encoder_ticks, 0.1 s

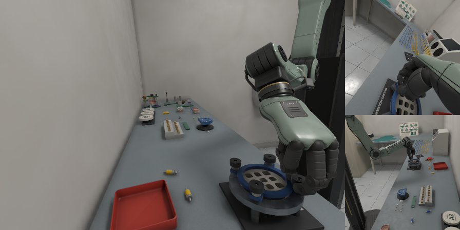R joints -13 14 90 26 -78 -46, 588 220 92, 0 0 -100, 51 86 0, 14, tips 17 39 147, 33 71 150, 7 73 149, -13 51 67. Torso joints 748. Camera 929 355 317, -44 -86 -25, -87 48 -8
1902,2203,3075,2348,1164,1521,14,17,39,147,33,71,150,7,73,149,-13,51,67,748

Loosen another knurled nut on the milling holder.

1916,2235,3032,2399,1112,1401,0,19,45,145,32,68,149,7,69,148,-13,51,67,748
